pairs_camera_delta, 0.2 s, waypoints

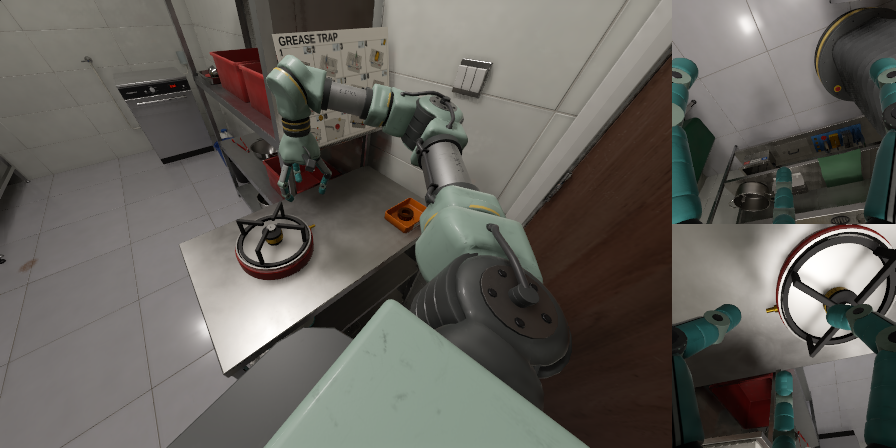R -86 -96 595, -1 70 71, -99 -10 9, 80, tips 0 -48 146, 41 24 147, -41 24 147. L -503 275 185, 0 71 70, 69 -51 52, 142, tips 0 82 147, 71 -41 147, -71 -41 147. Base. Head -47 45. Camera 598, 0 -71 -70

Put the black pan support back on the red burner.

R: position x=+19 y=+3 z=-7 rotation rx=-0.3 ry=+0.2 rz=-0.2 grip=+1 thumb thumb_x=+0 thumb_y=+0 thumb_z=+0 index index_x=+0 index_y=+0 index_z=+0 middle middle_x=+0 middle_y=+0 middle_z=+0 | L: position x=+0 y=+0 z=+0 | base forward=+0 left=+0 turn_left=+0.0 | head pan=+0.1 tilt=+0.0
